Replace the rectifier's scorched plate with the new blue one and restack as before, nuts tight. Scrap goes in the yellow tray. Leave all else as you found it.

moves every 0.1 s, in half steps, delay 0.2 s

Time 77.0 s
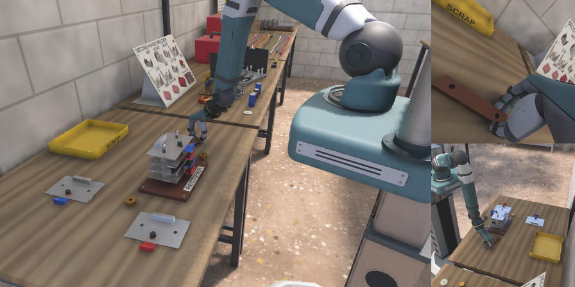C529 R486633499498600502431498573023t514528624i524565626m507567625e525496463

Rt501491501i500506500m500504500
Rt501491501m499500500
R502500498i500499500
R502488498t501493501
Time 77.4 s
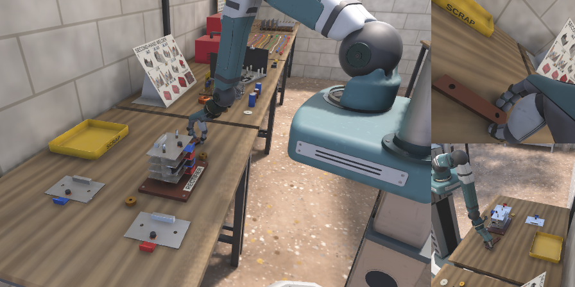C529 R486633499498600502431498573034t515524624i523573626m507574625e525496463

R500470496
R495446488500496500500t500501500
R487432471500492500500t500504500
R476430449500488498500
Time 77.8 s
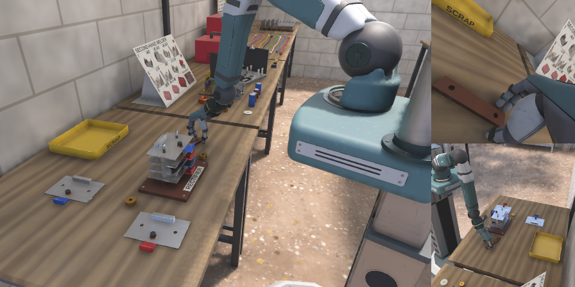C529 R486631499498600501431498573041t516517625i523572626m506572625e526494462

R469434428498482498500t500503500
R464436416498480496500
R462438414498478496500
R462438414498478498500
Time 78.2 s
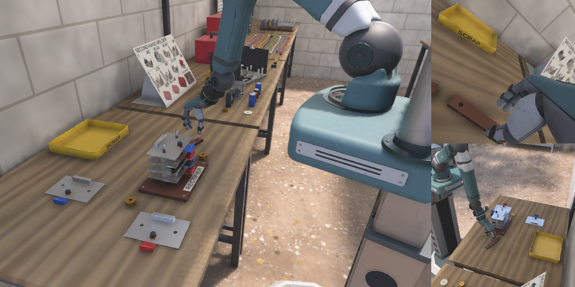C529 R482617490499600502425498567037t516520625i523572626m506572625e528481453

R462438412498478498500
R462440410498476496500
R460444410498476496500
R457454406498474494500
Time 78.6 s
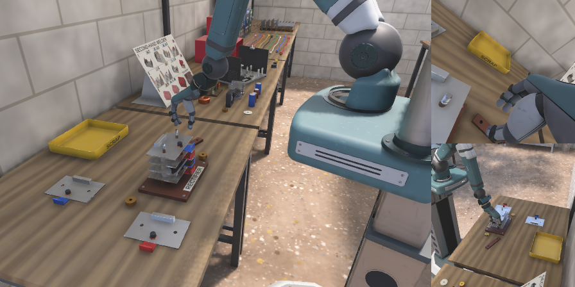C529 R475604472501600501416500554036t516521625i523572626m506572625e529470440

R457468406498474494500
R462488414498476494500
R469506430500480494500
R480530455500486496500
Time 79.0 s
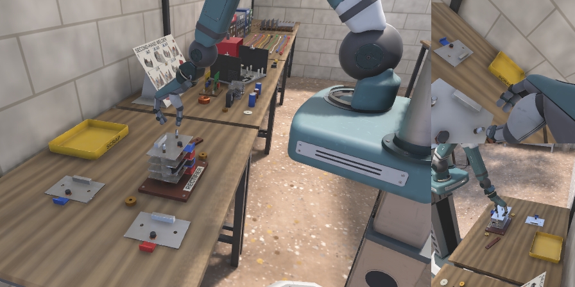C529 R467594454505600501408504538036t516521625i523572626m506572625e531463428

R489546475
R494544490
R498534494500500500500
hold
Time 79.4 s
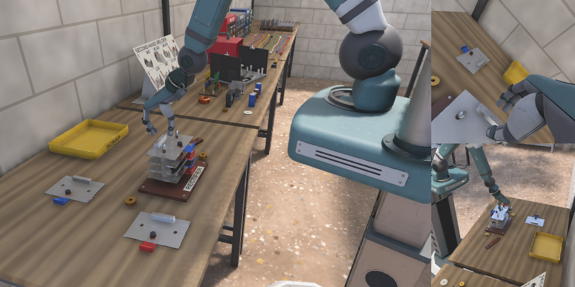C529 R463599444508600502404507528036t516521625i523572626m506572625e526467425

R500506498500500500500
hold
hold
Rt499506500i500494500m501496501
hold
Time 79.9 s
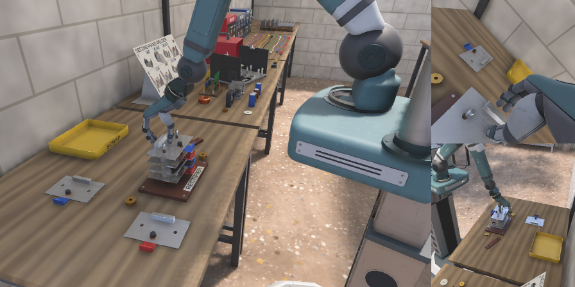C529 R462604444508600501404507528036t516521625i523572626m506572625e523470426

Rt500506500i500494500m500495500
Rt500506500i500494500m500494500
Rt500505500i500494500m500494500
Rt500505500i500493500m500494500
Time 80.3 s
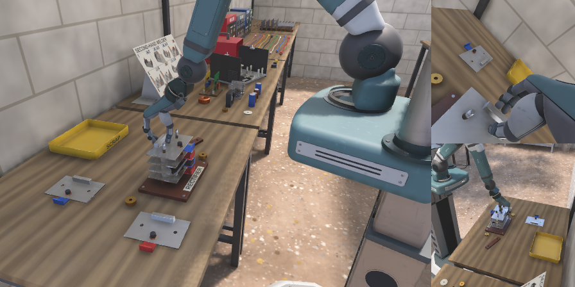C529 R462604444508600501404507528025t515527625i523566626m506568626e523469426

Rt500506500i500493500m500499500
Rt500506499i500498499
Rt500506500
Rt500502499i500495498m500498499
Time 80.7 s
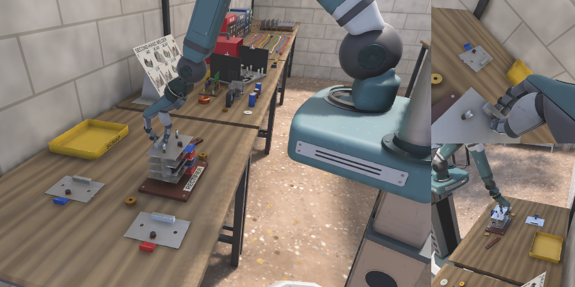C529 R462603444508600501404507528013t515534625i524560627m507563626e523469426

Rt501509497i499490498m500494498
Rt502517493i498485496m499490496
R502498500t502521491i497483494m499490495
R502484498m499492496
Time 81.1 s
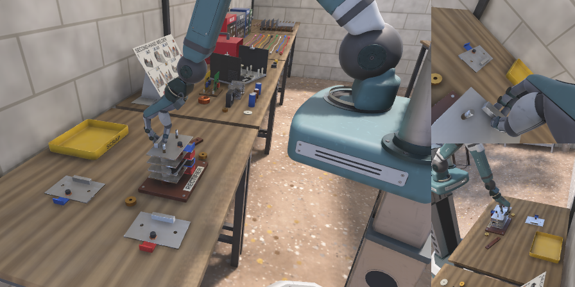C529 R462604444508600501404507528009t516536624i525561627m507560625e523469426

R502468498i496483494
R500450498
R496440500m500492497
R484434507
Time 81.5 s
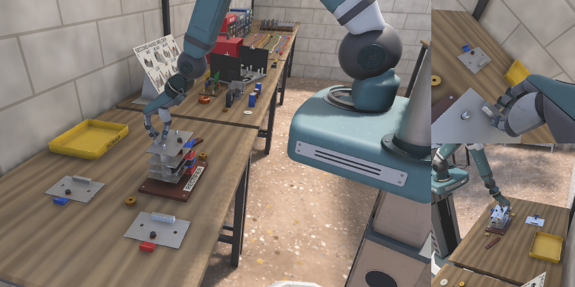C529 R462600444507600502404507528008t516537624i525561627m506559624e525468425

R467436516
R444454531500502500500
R426472542500504500500
R413494550
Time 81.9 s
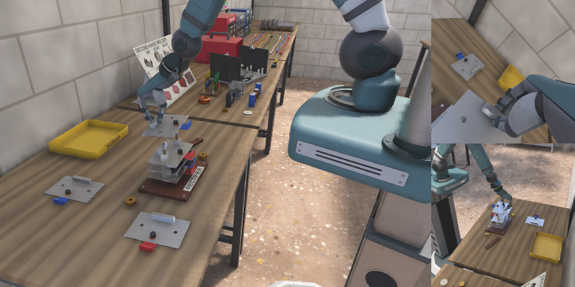C529 R458587446508600502404507528007t515537624i524558626m507559624e532462423

R409508552500504500500
R415532550500504500500t503521492i498487495
R428554545
R444578533
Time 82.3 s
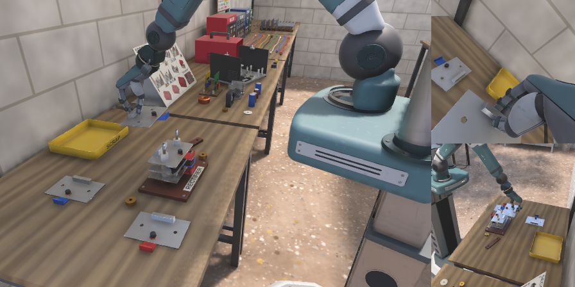C529 R440587456508600501405507531007t515537624i524558626m507559624e524468427

R461592522
R475602515500502502500
R486604509
R490604508
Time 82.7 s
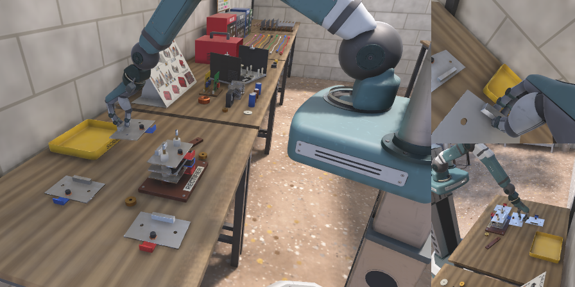C529 R429603462509600501405508532007t515537624i525557626m507560625e513484433

R492598506
R496580504
R498560502
R500540500
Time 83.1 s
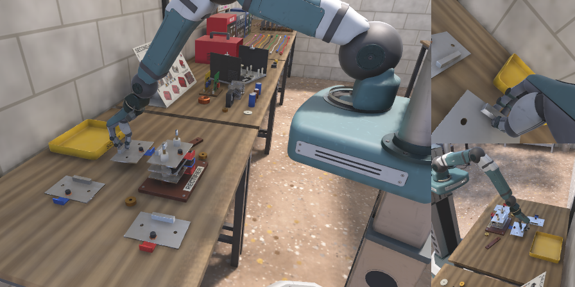C529 R427624464508600501406508532007t515537624i525557626m507560625e505500436

R502526500
R502512500
R500502500
Rt504522491m499491496
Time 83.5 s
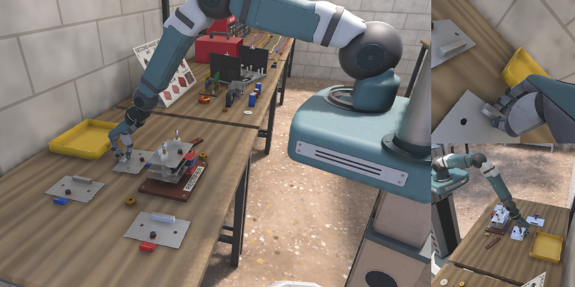C529 R427632464508600501406507532007t515537624i525557626m507560625e503508437

hold
Rt503515494i497492497m499494497
Rt501505499i499498499m500498499
Rt500499500i500501500m500501500
Rt500497500i501503500m500504500
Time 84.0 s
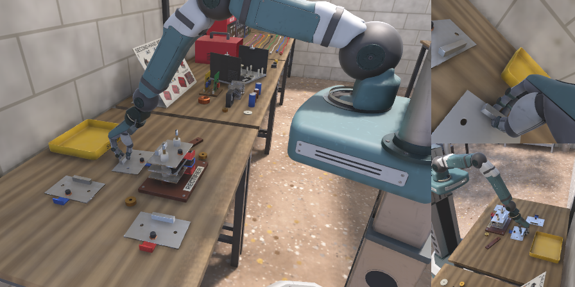C529 R427632464508600501406507532007t514537624i525557626m506560625e503509437

Rt500495500i501507500m500506500
Rt501486499i500517499m500514500
Rt501488500i499513499m500509501
Rt501492500i499507500
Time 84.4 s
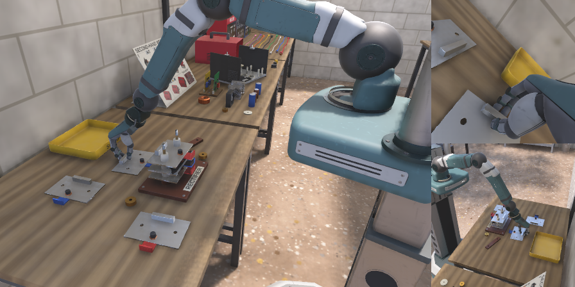C529 R427632464508600501406507532014t514533624i525561626m506563625e503509437

hold
Ri499499500
R500498500
R500486500
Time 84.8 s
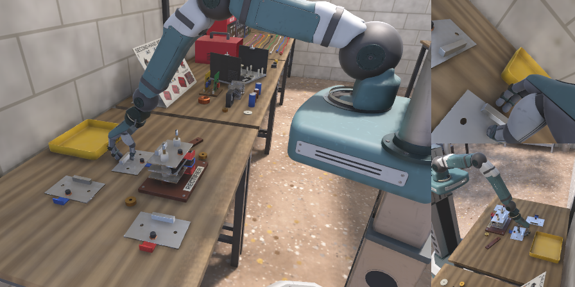C529 R427632464508600501406507532036t515521624i524573626m506572625e503509437

R502468500
R512446499
R526434493
R549428488500502502500
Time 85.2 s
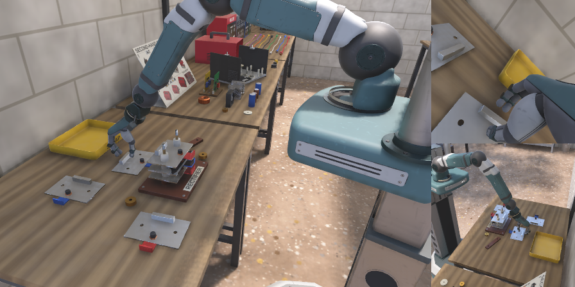C529 R427628464508600501406507532036t515521624i523572625m506572626e503506437

R569428483500504502500
R579430482500504502500
R581432480500504502500
R581432480498506502500
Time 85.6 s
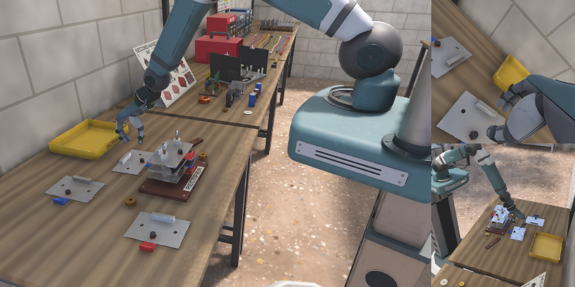C529 R438613461506600501406505534036t515521624i523572625m506572626e510490435

R583434480498506502500
R587440478498506502500
R589450478500506502500
R583468480500506504500
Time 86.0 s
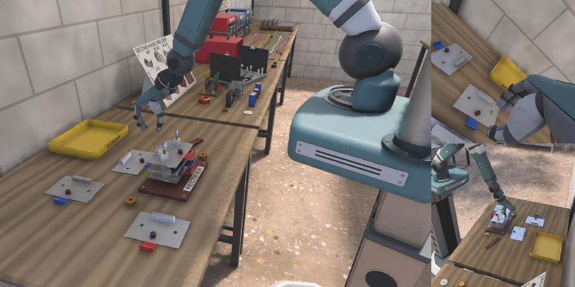C529 R455599457504600501407503538036t515521624i523572625m506572626e522473431

R571492483500508504500
R549518488498506502500
R528540493
R512556499
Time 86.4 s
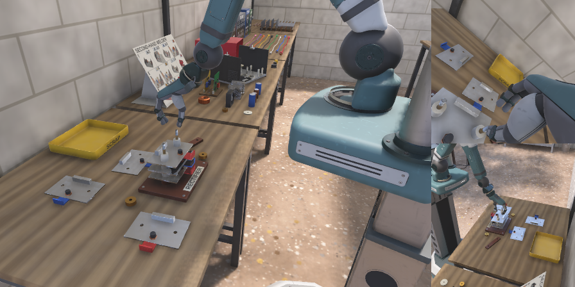C529 R471594453500600500409500542036t515521624i523572625m506572626e533462428

R504560500500500500500
R500550500
R500534500
R500516500
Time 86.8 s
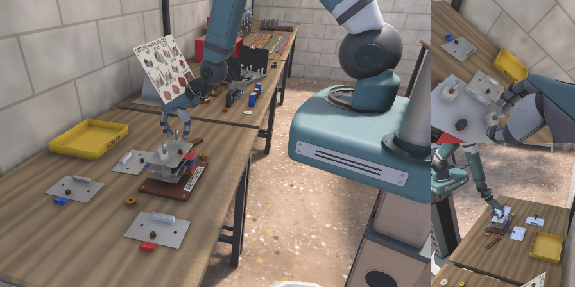C529 R473605452500600500410500543036t515521624i523572625m506572626e527468431

hold
hold
Rt500505500i500496500m500495500
hold
Ri500496500m500494500
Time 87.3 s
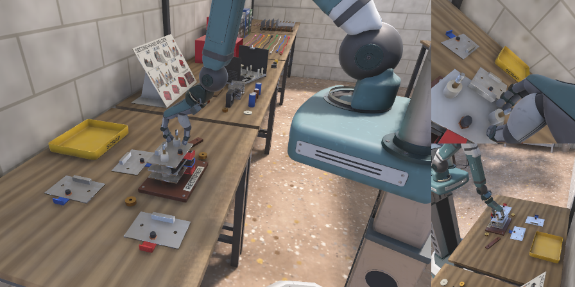C529 R473608452500600500410500543036t515521624i523572625m506572626e524471433

Rt500504500i500496500m500494500
Ri500496500m500494500
Rt500504500i500496500m500494500
Rt500504500i500495500m500494500
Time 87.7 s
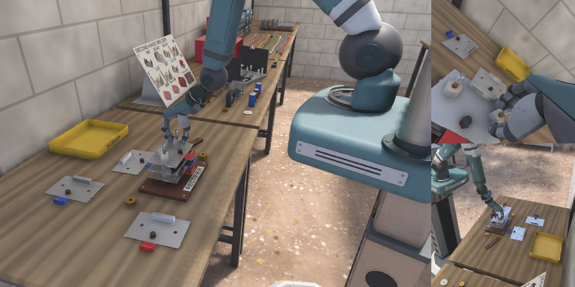C529 R473608452500600500410500543023t515527624i523566625m506564626e524471433

Rt500504500i500495500m500499499
Rt499499500i500495500m500500499
Rt500501500i500499500m500497499
Rt500507498i500498499m500494498
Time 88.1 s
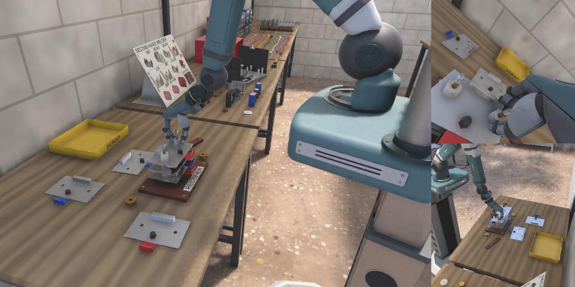C529 R473608452500600500410500543017t516530625i524561626m506561626e524471433

Rt501512496i499496498m500492497
R502498500t501510498m499494498
R500484500t501511497m499493497
R500466500
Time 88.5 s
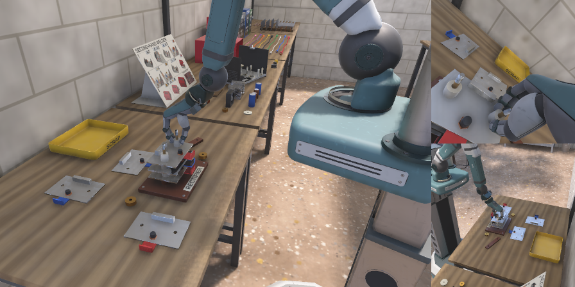C529 R473608452500600500410500543015t516531624i524560625m507560626e524471433

R500446500i499496499
R502436500
R504436504500502500500
R510446510500504500500
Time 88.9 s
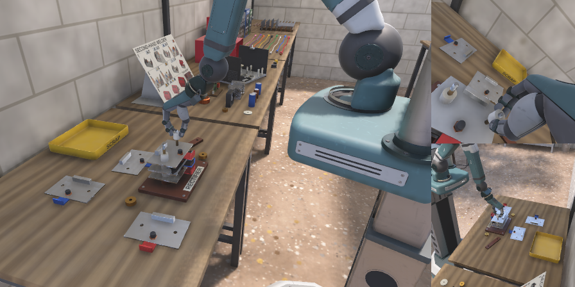C529 R473600452500600500410500543014t516531624i523561625m506560625e528467430

R523468527500508500500
R538494544500514500500
R549528556500518500500
R555552563500520500500
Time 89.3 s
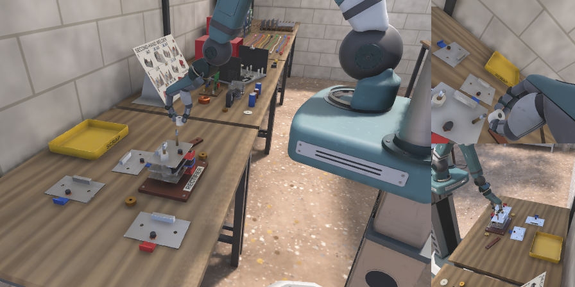C529 R476591456500600500411500546014t516531624i523561625m506560625e537460428

R555570565500520500500t500512496i500494498m500492497
R553576563500520500500t500513496
R555580563500520500500t500515496i499493498m500491497
R555580561500520500500
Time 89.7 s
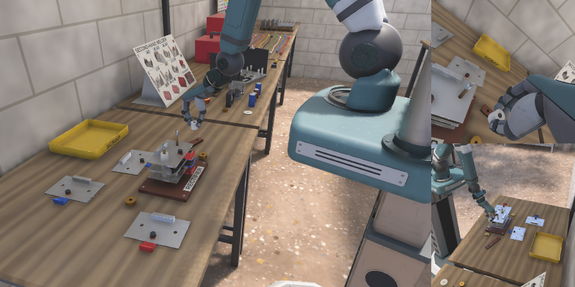C529 R487602468500600500419500558014t516531624i524560625m506560626e535464437

R551580557500518500500m499491496
R544578548502516500500
R529572531502510500500
R515560517
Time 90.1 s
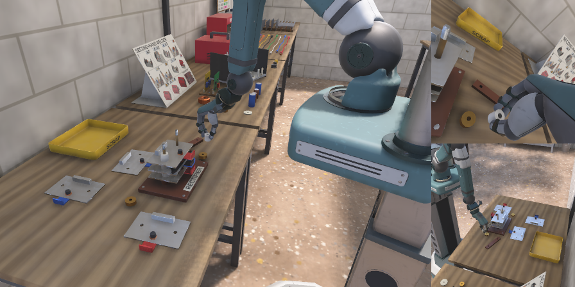C529 R497619479500600499428501569014t515531624i524560625m506560626e530477451

R506544506
R504528502
R502514500
R500504500
